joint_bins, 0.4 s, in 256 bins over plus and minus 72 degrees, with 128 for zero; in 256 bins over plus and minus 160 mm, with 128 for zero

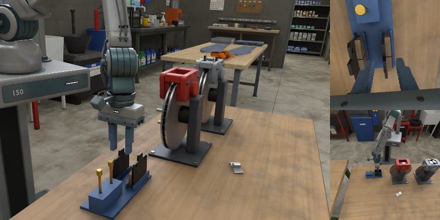R joints -22 53 -30 102 42 37 42, 576 1 850, 0 0 -100, -96 -27 0, 35. Torso joints 582. Base. Camera 1093 -480 1195, -58 75 -32, 78 63 5

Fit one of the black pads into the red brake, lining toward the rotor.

129 129 129 127 129 127 128 81 128 128 128 128
